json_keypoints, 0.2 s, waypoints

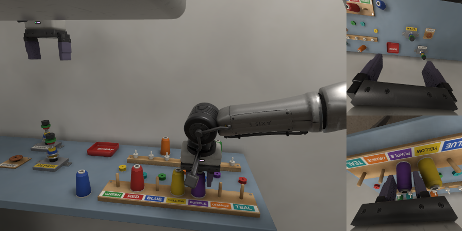R 344 -161 66, 26 2 -97, -8 100 0, 41. L 405 302 368, 0 0 -100, 0 100 0, 94. Base. Camera -161 -188 378, 94 19 -27, 20 -98 2
{"right": {"points": [313.0, -162.9, 182.2, 346.7, -191.0, 66.4, 341.8, -130.5, 66.2]}, "left": {"points": [405.0, 302.2, 488.0, 404.8, 359.3, 368.0, 404.9, 245.3, 367.9]}, "base": [0.0, 0.0, 0.000]}

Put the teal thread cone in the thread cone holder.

{"right": {"points": [319.9, -163.4, 201.1, 353.8, -191.4, 85.4, 348.8, -130.9, 85.2]}, "left": {"points": [405.0, 302.2, 488.0, 404.8, 359.2, 368.0, 405.0, 245.2, 368.0]}, "base": [0.1, 0.0, 0.000]}
